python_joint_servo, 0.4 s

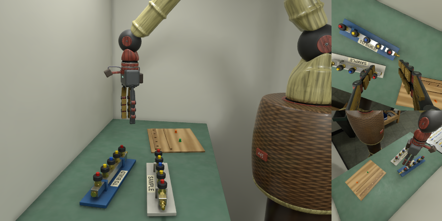R joints 23 30 31 77 0 42 151, 621 -253 1051, 0 0 -100, 10 -100 0, 70. Torso joints 410. Base. Camera 771 769 1333, -27 -93 -24, -96 27 3
arm.servo_j([0.408, 0.519, 0.541, 1.338, 0.006, 0.738, 2.630])
arm.gripper.move(0.070)
torso.move(0.410)
base.move(0.000, 0.000, 0.000)

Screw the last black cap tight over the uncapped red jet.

arm.servo_j([0.408, 0.493, 0.543, 1.361, 0.007, 0.748, 2.629])
